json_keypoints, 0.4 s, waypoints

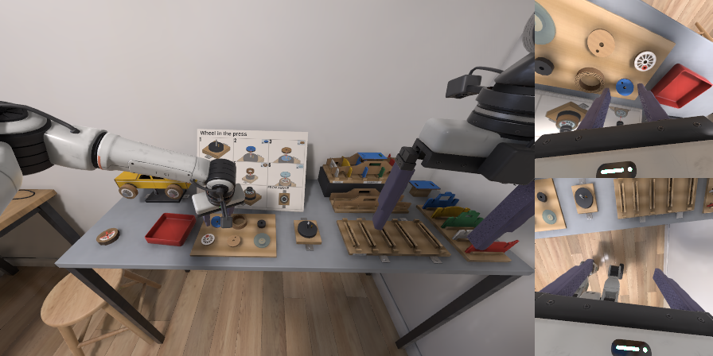R 405 -173 271, 0 0 -100, 0 -100 0, 128. L 508 293 50, 27 34 -90, -70 71 6, 57. Base. Camera 155 23 502, 79 22 -57, 27 -96 0
{"right": {"points": [404.6, -173.4, 390.7, 404.5, -99.4, 270.7, 404.6, -247.4, 270.7]}, "left": {"points": [475.4, 251.9, 158.4, 480.7, 320.1, 52.4, 535.0, 265.2, 48.1]}, "base": [0.0, 0.0, 0.000]}

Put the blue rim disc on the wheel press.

{"right": {"points": [404.5, -173.3, 390.8, 404.4, -99.3, 270.8, 404.5, -247.3, 270.8]}, "left": {"points": [485.7, 256.1, 137.2, 486.4, 328.7, 34.2, 541.1, 274.8, 25.6]}}
